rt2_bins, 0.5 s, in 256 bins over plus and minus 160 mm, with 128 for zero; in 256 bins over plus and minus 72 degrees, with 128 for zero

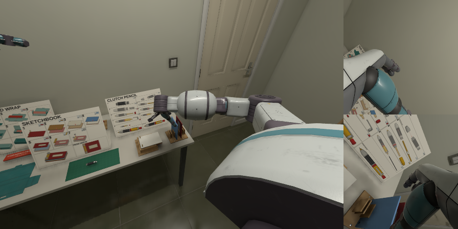R 600 -503 195, -17 -46 -87, 94 -34 0, 85, tips 22 -13 152, 22 129 153, 9 54 93. L 717 18 692, 47 -83 -30, -86 -51 4, 119, tips 21 14 152, 30 -130 154, 6 -130 154. Base. Head -42 38. Camera 93 -58 759, 58 -53 -62, -67 -74 0

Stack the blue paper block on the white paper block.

0 123 107 131 105 136 127 73 128 128 128 128 128 128 128 128 128 128 128 128 128 128 128 0 128 128 128 128 128 128 128 128 128 128 128 128 128 128
